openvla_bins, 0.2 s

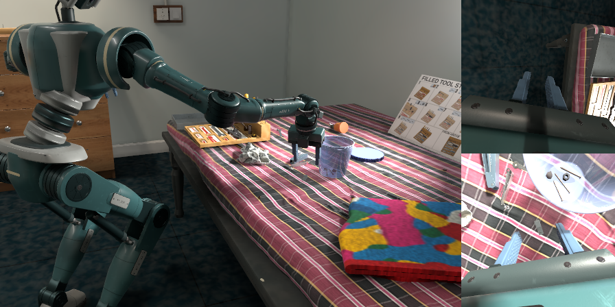R 257 19 1411, 12 80 58, 91 15 -39, 64. L -538 -268 1878, 17 78 60, 97 -24 3, 28. Base. Camera 575, 0 -94 -34

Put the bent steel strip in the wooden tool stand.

128 134 131 128 123 126 115 128 128 128 128 128 128 66 128 128 128
